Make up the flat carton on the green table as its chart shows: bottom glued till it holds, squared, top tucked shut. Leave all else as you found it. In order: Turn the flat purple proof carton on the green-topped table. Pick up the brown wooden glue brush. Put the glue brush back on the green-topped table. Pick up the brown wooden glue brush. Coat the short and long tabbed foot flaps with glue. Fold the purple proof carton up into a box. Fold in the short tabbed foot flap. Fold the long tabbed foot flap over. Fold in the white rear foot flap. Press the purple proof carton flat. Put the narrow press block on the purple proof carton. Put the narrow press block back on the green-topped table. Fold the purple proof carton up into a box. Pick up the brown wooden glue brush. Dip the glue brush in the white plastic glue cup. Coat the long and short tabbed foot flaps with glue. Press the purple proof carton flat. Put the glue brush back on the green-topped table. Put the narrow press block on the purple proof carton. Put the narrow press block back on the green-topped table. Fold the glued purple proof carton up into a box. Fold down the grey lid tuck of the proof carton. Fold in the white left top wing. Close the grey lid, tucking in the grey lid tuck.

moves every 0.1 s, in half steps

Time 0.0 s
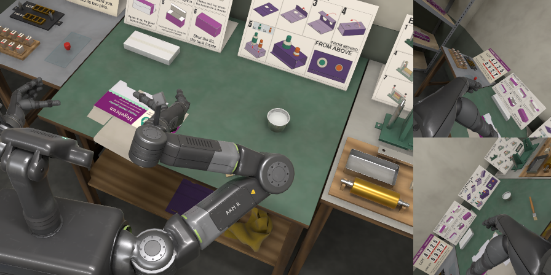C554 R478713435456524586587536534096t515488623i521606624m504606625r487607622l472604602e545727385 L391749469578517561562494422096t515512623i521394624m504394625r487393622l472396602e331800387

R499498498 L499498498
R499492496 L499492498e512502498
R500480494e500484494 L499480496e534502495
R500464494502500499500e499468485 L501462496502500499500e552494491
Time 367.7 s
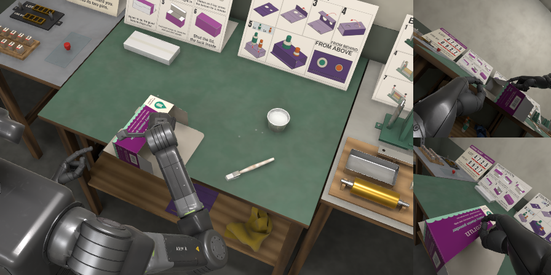C554 R470774447489598516500484599000t532578595i529610621m505540564r490538559l478537554e506760349 L419797432599502514512537408000t533422594i529390622m505460564r490462559l478463554e319770368

hold
Ri498495502 L501500502
hold
hold
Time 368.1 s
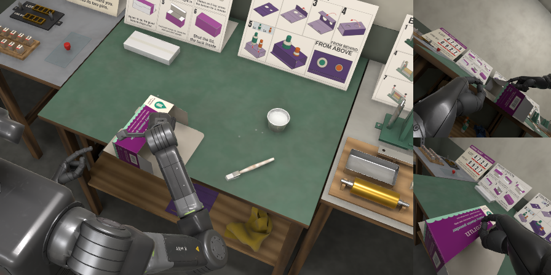C554 R470774447489598516500484599000t532578595i529610621m505540564r490538559l478537554e506760349 L419797432599501513512537408000t533422594i529390622m505460564r490462559l478463554e320770369

hold
hold
hold
hold
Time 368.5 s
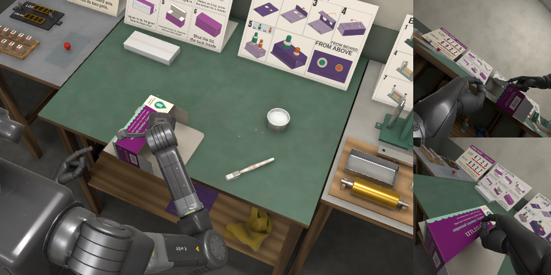C554 R470774447489598516500484599000t532578595i529610621m505540564r490538559l478537554e506760349 L419797432599501513512537408000t533422594i529390622m505460564r490462559l478463554e320770369

hold
hold
hold
R504508503
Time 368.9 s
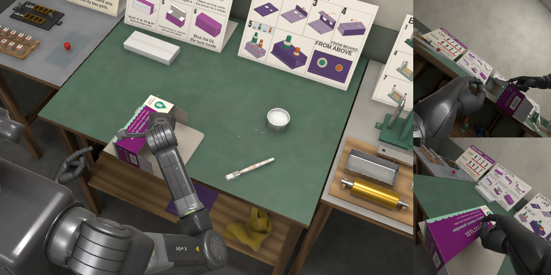C554 R470774447489598516500484599000t532578595i529610621m505540564r490538559l478537554e506760349 L419797432599501513512537408000t533422594i529390622m505460564r490462559l478463554e320770369

R505508506
hold
hold
hold
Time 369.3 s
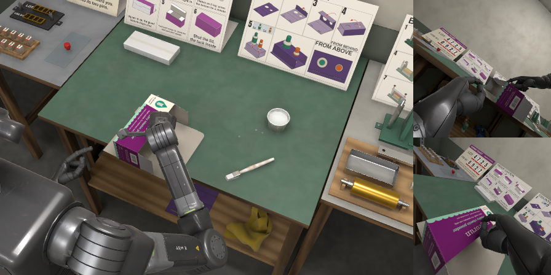C554 R471774448489598516500484599000t532578595i529610621m505540564r490538559l478537554e506760350 L419797432599501513512537408000t533422594i529390622m505460564r490462559l478463554e320770369

L514518496
L525536493
L537548494
L538542500
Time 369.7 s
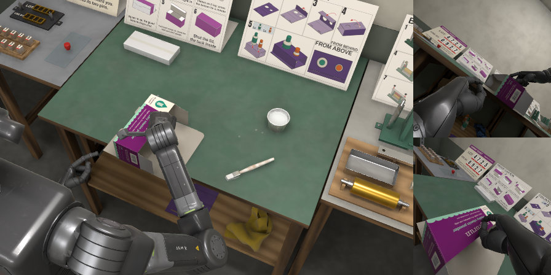C554 R471774448489598516500484599000t532578595i529610621m505540564r490538559l478537554e506760350 L424804431599501514512537408000t533422594i529390622m505460564r490462559l478463554e324773369

L536530512
L534514521
L533500529
L531494529497502504500
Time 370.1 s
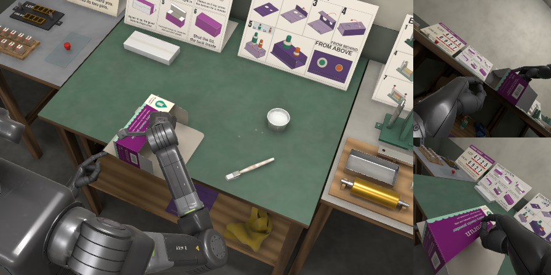C554 R471774448489598516500484599000t532578595i529610621m505540564r490538559l478537554e506760350 L430806435599501513512537408000t533422594i529390622m505460564r490462559l478463554e332775373

L521482521489506505500
L511468510480510509500
L500462500471512514500
L496460495467514515500
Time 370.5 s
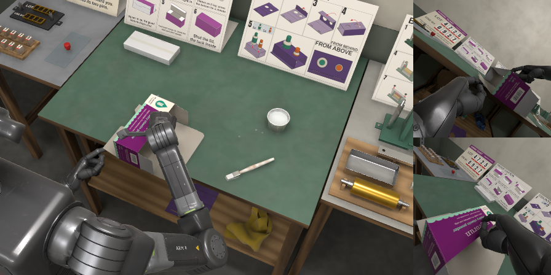C554 R471774448489598516500484599000t532578595i529610621m505540564r490538559l478537554e506760350 L432801436599509506504524403000t533422594i529390622m505460564r490462559l478463554e328774373

L495460494466514518500
L496460497467514520500
Ri498494502 L500464500469514523500
L504466503470514525500
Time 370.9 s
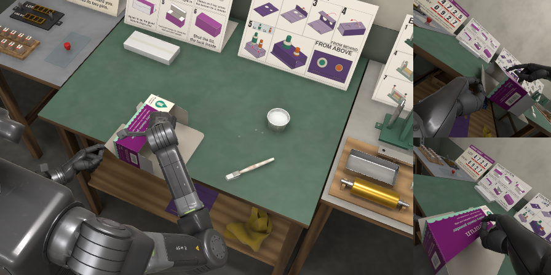C554 R471774448489598516500484599000t532578595i528610621m505540564r490538559l478537554e506760350 L432794435597522493493502400000t533422594i529390622m505460564r490462559l478463554e321771371

L507468506471514527500
L510468507472512529500
Ri499494502 L511470510474514530500i500499499
L512472512478518528500
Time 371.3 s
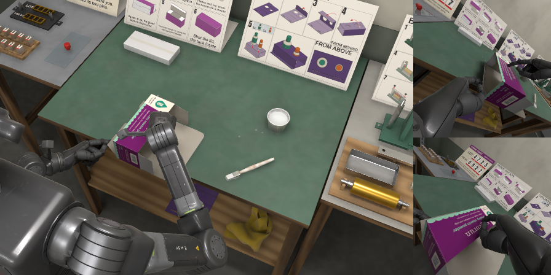C554 R471774448489598516500484599000t532578595i528610621m505540564r490538559l478537554e506760350 L433789435591537480486483403000t533422594i529390621m505460564r490462559l478463554e326773370

L514480520486522526500
L516486525493526523500
L520492528499526521500i500501501
L520494528500524520500
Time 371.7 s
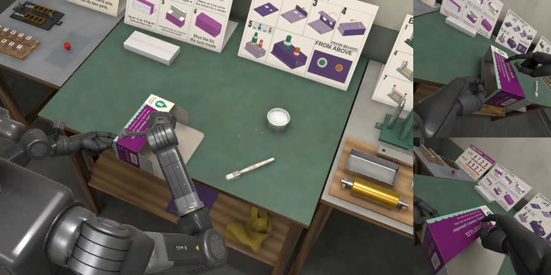C554 R471774448489598516500484599000t532578595i529610621m505540564r490538559l478537554e506760350 L436787439580549464474475407000t533422594i528390621m505460564r490462559l478463554e327773386

L520496528500520518500
L523496529501516517500
L524496528501512517500
L527496525501510517500
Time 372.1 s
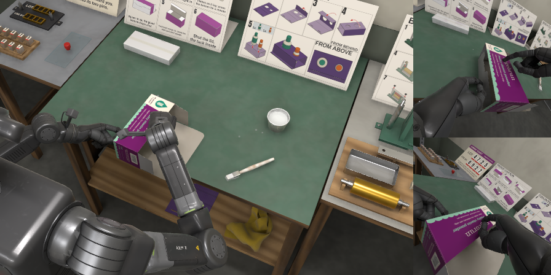C554 R471774448489598516500484599000t532578595i529610621m505540564r490538559l478537554e506760350 L439787444570557457467472410000t533422594i528391622m505460564r490462559l478463554e332771400

L529498520501508517500
L531500514503508516500
L529508504503506516500i501499499
Ri499494502 L525514497501502513500
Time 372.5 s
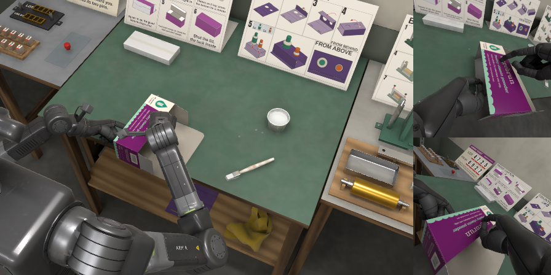C554 R471774448489598516500484599000t532578595i529610621m505540564r490538559l478537554e506760350 L444788446561565455466470411000t533422594i529390621m505460564r490462559l478463554e340770407

L516512492
L504502498
L480486509500500496500
L457468520498500492500
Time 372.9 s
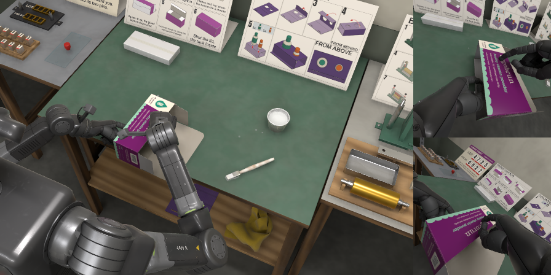C554 R471774448489598516500483599000t532578595i529610621m505540564r490538559l478537554e506760350 L444788447561565455466470411000t533422594i529390621m505460564r490462559l478463554e341770408

L429452531498500492500
L413442536i499500501
L406438540
L410440538
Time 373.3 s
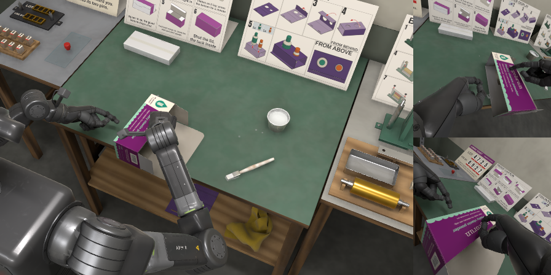C554 R471774448489598516500484599000t532578595i529610621m505540564r490538559l478537554e506760350 L428777454563563455466470411000t533422594i529389622m505460564r490462559l478463554e328765410

L440460523i500501500e447468514
L472482511
Ri499495502
hold
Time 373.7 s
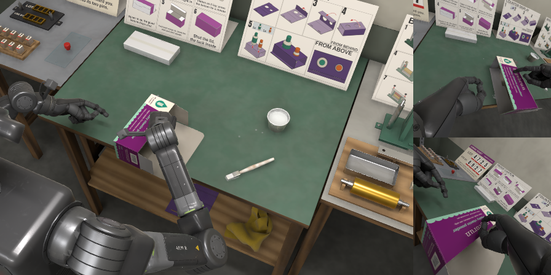C554 R471774448489598516500484599000t532578595i529610621m505540564r490538559l478537554e506760350 L422773456563563455466470411000t533422594i529390621m505460564r490462559l478463554e322761412

hold
L502498499
hold
hold
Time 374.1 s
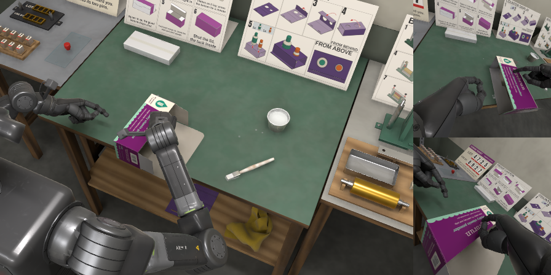C554 R471774448489598516500484599000t532578595i529610621m505540564r490538559l478537554e506760350 L422773456563563454466470411000t533422594i529390621m505460564r490462559l478463554e322761412

Ri499493502
hold
hold
hold
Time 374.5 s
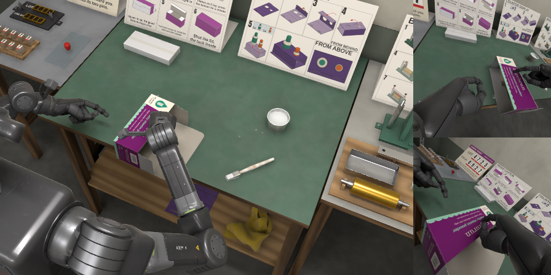C554 R471774448489598516500484599000t532578595i529609621m505540564r490538559l478537554e506760350 L422773456563563454466470411000t533422594i529390621m505460564r490462559l478463554e322761412

hold
hold
hold
R495510485497502499500
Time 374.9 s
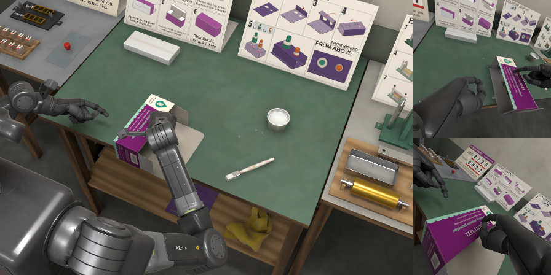C554 R471774448489598516500483599000t532578595i529609621m505540564r490538559l478537554e506760350 L422773456563563454466470411000t533422594i529390621m505460564r490462559l478463554e322761412

R489512472i499495502
R485514463497500499500
R483518464498500501500
R485520467
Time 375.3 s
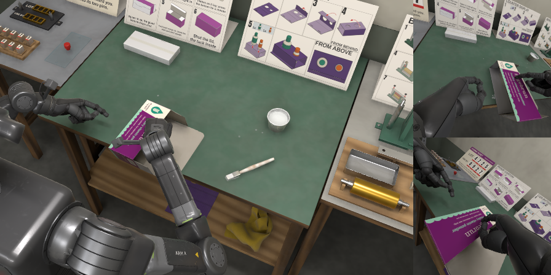C554 R467775442489598518500482598000t532578595i529608622m505540564r490538559l478537554e505762345 L422773456563563454466470411000t533422594i529390621m505460564r490462559l478463554e322761412

R485524467
R488526470497500499500
R486530471i498497501
R486534469498500501500
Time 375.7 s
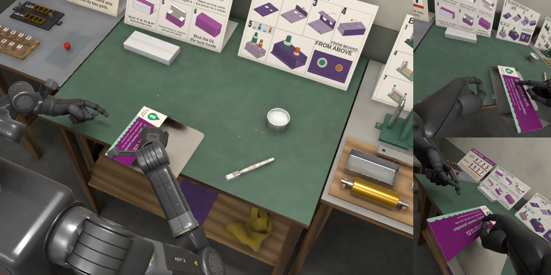C554 R465779437489598519501481598000t532578595i528608622m505540564r490538559l478537554e505764339 L422773456563563454466470411000t533422594i529390621m505460564r490462559l478463554e322761412

R486536471i499493503
R486528475503502501500i500501500
R490530478i501504499
R488532479
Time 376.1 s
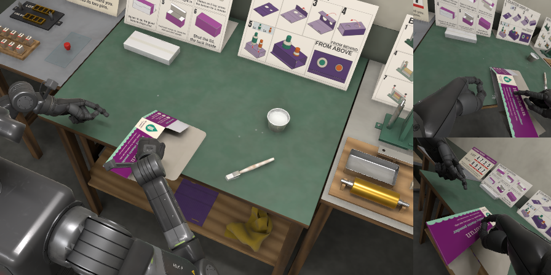C554 R462785432489597520502480598000t532578595i528609622m505540564r490538559l478537554e502767332 L422773456563563454466470411000t533422594i529390621m505460564r490462559l478463554e322761412

R492534482502500499500i501502499
R493534486503500501500
R494536487503500501500
R496534491
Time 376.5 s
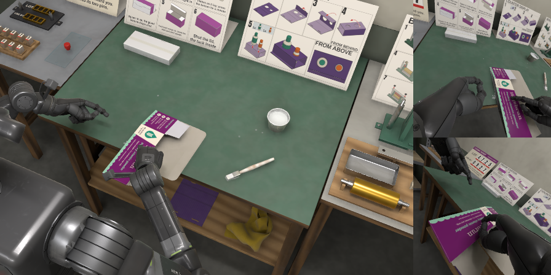C554 R461792429488597522502479598000t532578595i529610622m505540564r490538559l478537554e500768327 L422773456563563454466470411000t533422594i529390621m505460564r490462559l478463554e322761412

R497532493503500501500
R497530495
R500528500
R510520517
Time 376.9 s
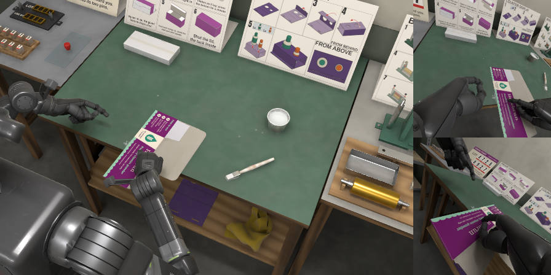C554 R460797429488596523502477597000t532578595i529611621m505540564r490538559l478537554e499769324 L422773456563563455466470411000t533422594i529390621m505460564r490462559l478463554e322761412

R520512539500500500500
R527508554e513492547
R530506559i498497501
R530506559
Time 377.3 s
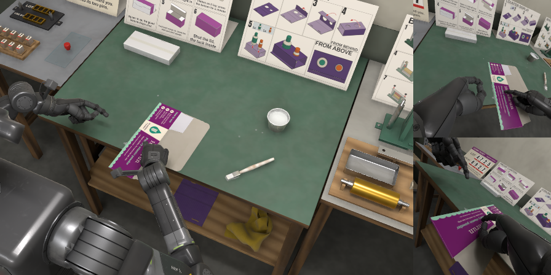C554 R464797438487596524501475597000t532578595i531612620m505540564r490538559l478537554e501768330 L422773456563563455466470411000t533422594i529390621m505460564r490462559l478463554e322761412

R532506558i497496502
R531506556
R531506556i496495502
R529506557
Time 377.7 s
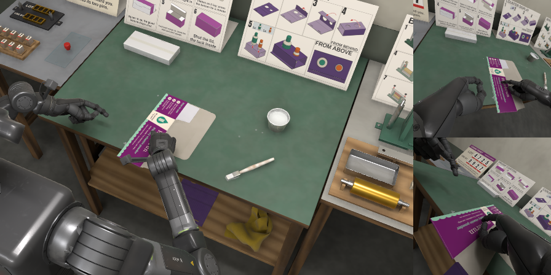C554 R470797449487596525501475597000t532578595i529611621m505540564r490538559l478537554e502766339 L422773455563563455466470411000t533422594i529390621m505460564r490462559l478463554e322761412

R529508557
R529508557i497496502
R529508553
R521508536
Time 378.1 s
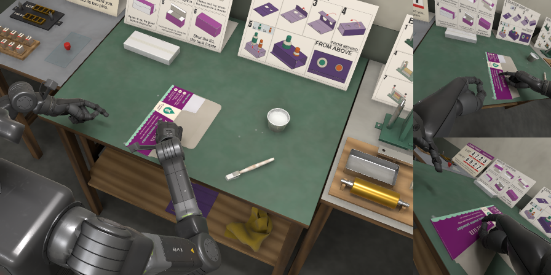C554 R474797459487596525501475597000t532578595i529611621m505540564r490538559l478537554e502764348 L422773456563563455466470411000t533422594i529390621m505460564r490462559l478463554e322761412

Ri498495502
hold
hold
hold
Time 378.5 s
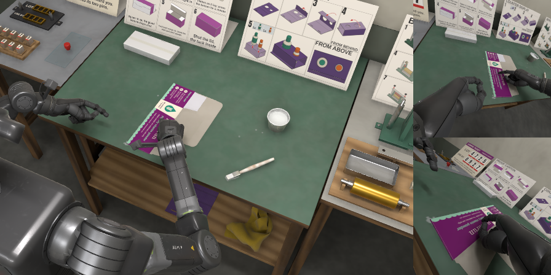C554 R475797460487596525501475597000t532578595i529610621m505540564r490538559l478537554e502763350 L422773456563563455466470411000t533422594i529390621m505460564r490462559l478463554e322761412

R502504499
R500500500
R501496502
R502490499i498495501
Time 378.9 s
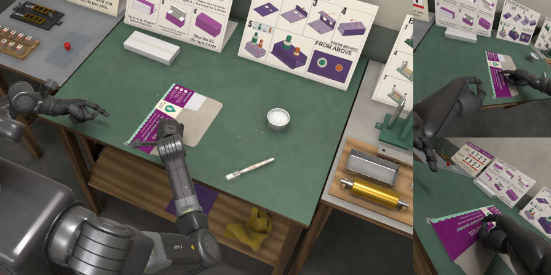C554 R475797461488596524502476597000t532578595i528609622m505540564r490538559l478537554e502763350 L422773456563563454466470411000t533422594i529390621m505460564r490462559l478463554e322761412

R509472491
R520454482497500499500
R544444462i501502500
R563448442496498497500i502504499
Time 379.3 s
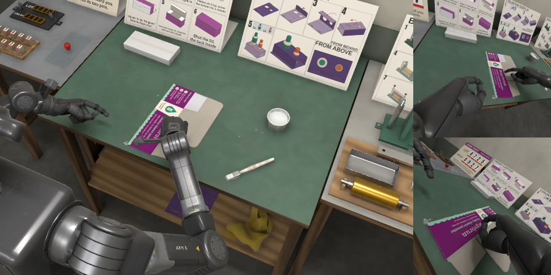C554 R480789456488597523502477597000t532578595i527607622m505540564r490538559l478537554e506761348 L422773456563563454466470411000t533422594i529390621m505460564r490462559l478463554e322761412

R577454429496498495500i502504499
R577454429
R577456429498498496500
R578456430498496496500
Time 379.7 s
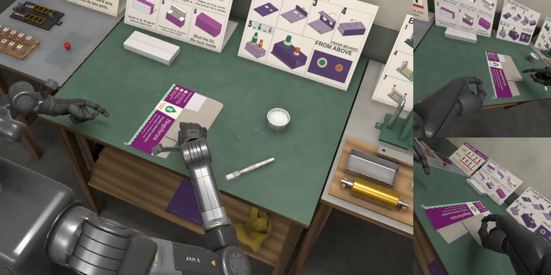C554 R495780442491597521499478598000t532578595i529610621m505540564r490538559l478537554e518753335 L422773456563563454466470411000t533422594i529390621m505460564r490462559l478463554e322761412

R577456429496496497500
R578456430496498497500
R577454429496498497500
R572458433496498497500e542422430
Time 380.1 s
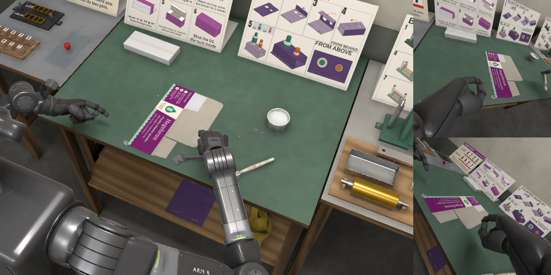C554 R510772429493598519497480598000t532578595i529610621m505540564r490538559l478537554e528741321 L422773456563563454466470411000t533422594i529390621m505460564r490462559l478463554e322761412

R546472456
R520486482
hold
hold
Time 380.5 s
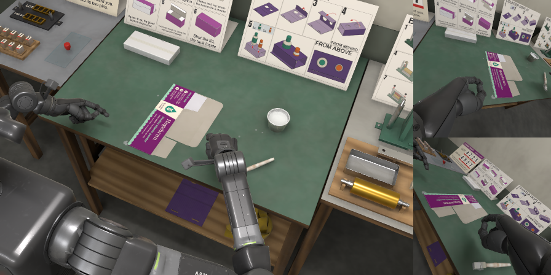C554 R514770425493598519497481598000t532578595i529610621m505540564r490538559l478537554e531734315 L422773456563563454466470411000t533422594i529390621m505460564r490462559l478463554e322761412

hold
hold
hold
R498500501
